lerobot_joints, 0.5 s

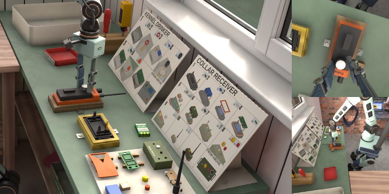R joints -42 23 -24 121 15 38 136, 409 148 901, 0 0 -100, -78 62 0, 34. Torso joints 340. Base. Camera 415 -1330 1697, 12 87 -49, 99 -7 13
{"j1.pos": -41.9, "j2.pos": 23.4, "j3.pos": -23.9, "j4.pos": 120.7, "j5.pos": 15.1, "j6.pos": 38.5, "j7.pos": 136.5, "grip.pos": 25, "t1.pos": 340.4, "forward.pos": 0.0, "left.pos": 0.0, "turn_left.pos": 0.0}

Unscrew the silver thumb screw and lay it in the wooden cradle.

{"j1.pos": -42.2, "j2.pos": 23.4, "j3.pos": -24.3, "j4.pos": 120.8, "j5.pos": 15.4, "j6.pos": 38.5, "j7.pos": 138.4, "grip.pos": 11, "t1.pos": 340.4, "forward.pos": -0.1, "left.pos": 0.0, "turn_left.pos": 0.0}
